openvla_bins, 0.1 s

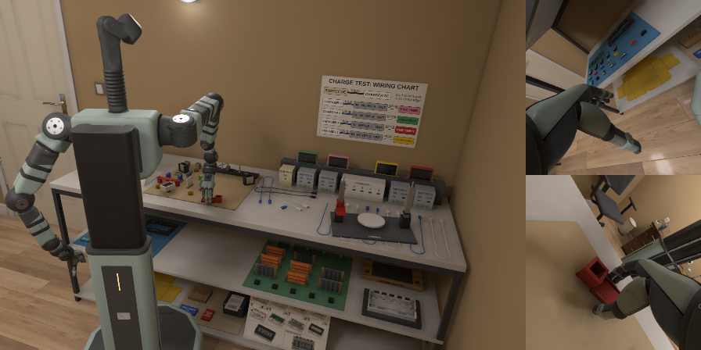R -250 112 1766, -4 91 40, -8 40 -91, 52, tips 12 7 104, 20 71 105, 5 71 106, -8 34 56. L -835 421 1691, -2 91 41, 4 41 -91, 81, tips 13 10 103, 18 -89 104, 3 -90 105, -11 -90 102. Base. Camera 1620, 3 -92 -40

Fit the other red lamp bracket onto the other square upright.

128 128 128 128 128 128 124 128 131 128 128 126 128 128 126 128 128 128 128 128 128 128 128 128 128 255 128 128 128 128 128 128 128 128 128 128 128 128 128 128 128
